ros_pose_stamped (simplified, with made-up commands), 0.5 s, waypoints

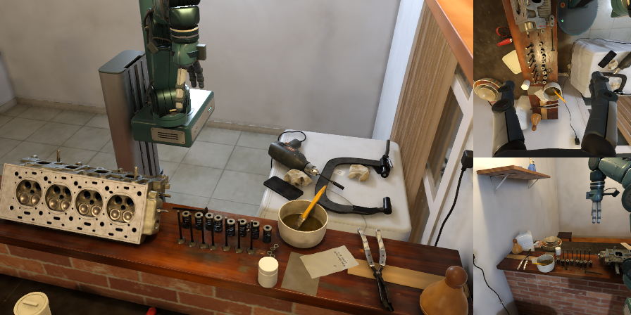R 253 -338 365, 0 0 -100, 0 100 0, 106, tips 0 -63 122, 10 62 123, -10 62 123. Camera 570 -1162 772, -20 81 -55, 97 24 0
pose: {position: {x: 0.2533, y: -0.3378, z: 0.3648}, orientation: {x: 0.000, y: -1.000, z: 0.000, w: 0.000}}
gripper: {position: 0.1059}
thumb: {thumb_x: 0.0000, thumb_y: -0.0634, thumb_z: 0.1223}
index: {index_x: 0.0097, index_y: 0.0623, index_z: 0.1233}
middle: {middle_x: -0.0097, middle_y: 0.0623, middle_z: 0.1233}

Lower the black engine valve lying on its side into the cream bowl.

pose: {position: {x: 0.2529, y: -0.3378, z: 0.3494}, orientation: {x: -0.099, y: -0.995, z: -0.002, w: 0.000}}
gripper: {position: 0.0861}
thumb: {thumb_x: 0.0000, thumb_y: -0.0503, thumb_z: 0.1226}
index: {index_x: 0.0097, index_y: 0.0491, index_z: 0.1236}
middle: {middle_x: -0.0097, middle_y: 0.0491, middle_z: 0.1236}
